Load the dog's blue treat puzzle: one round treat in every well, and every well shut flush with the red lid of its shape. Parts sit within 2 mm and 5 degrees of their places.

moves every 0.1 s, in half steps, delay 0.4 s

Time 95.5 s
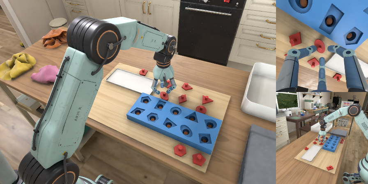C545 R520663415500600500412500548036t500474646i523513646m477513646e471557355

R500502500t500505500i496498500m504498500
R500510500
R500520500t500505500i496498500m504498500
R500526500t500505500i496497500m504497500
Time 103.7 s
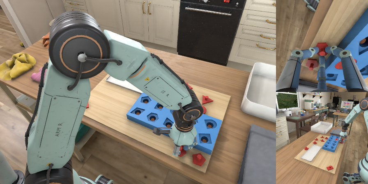C545 R530670342500600500551499586021t500482646i516509647m484510646e472543328

R500478503t500504501i500499500m501500500
R497458505t500502499i495497497m504498498
R489434515500498500500t500503497i493496495m507496496
R480420529500496500500
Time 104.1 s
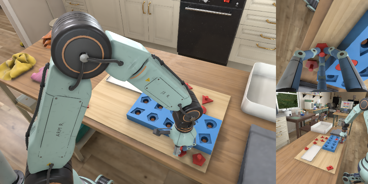C545 R530671342500600501551499586011t500486646i511507647m488507647e472544328

R466430549500494500500i494497497m506497497
R455450564500492500500
R449474575500492500500
R444496582500490500500
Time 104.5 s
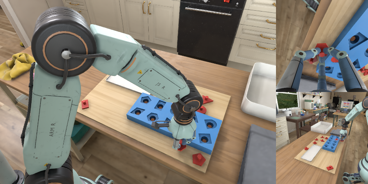C545 R529660344501600501551499586009t500487646i510506647m488506647e466541327

R446514580501490501500
R449526575501490501500
R454534565501492501500
R465534550501494501500
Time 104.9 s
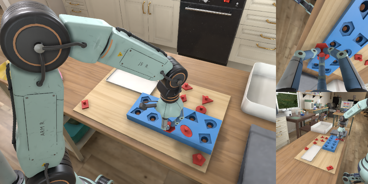C545 R518650359502600500545499589009t500487646i510506647m489506646e455537326

R478532533501494501500
R488528519
R494516508
hold
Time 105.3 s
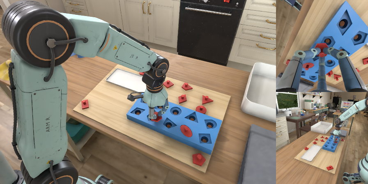C545 R507656374501600500539499592009t500487646i510506647m489506646e455538330

hold
hold
hold
R500502500503500500500
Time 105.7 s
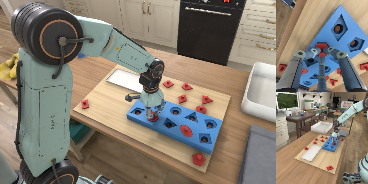C545 R505661378501600501537499593009t500487646i510506647m489506646e457539334

R499506501504500499500
R500510500
R500512500
R500512500
R500510500
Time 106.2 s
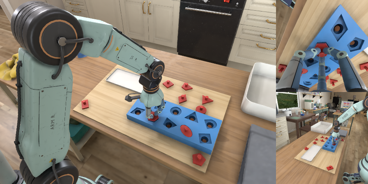C545 R505661378501600502537498593009t500487646i510506647m489506646e457539334

R500506500
hold
hold
Rt500502500i497499499m503499499
